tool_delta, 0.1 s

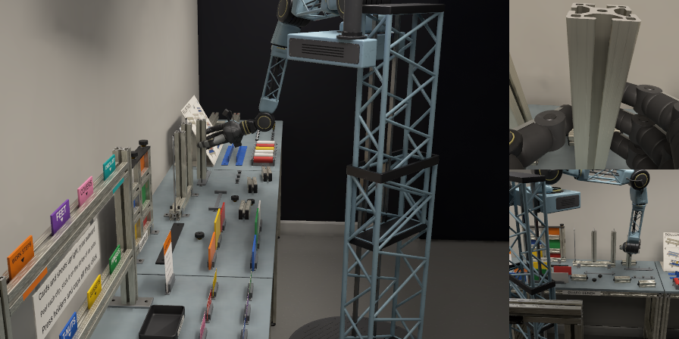R -213 657 2615, -93 35 5, 6 0 100, 30, tips 0 -28 175, 30 26 178, 0 25 177, -30 26 178. Base. Camera 1621, 0 28 96, 100 -1 0

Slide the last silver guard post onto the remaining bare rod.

R546479478501496503486t500528488i500484495m500486495r500485495 B500500500
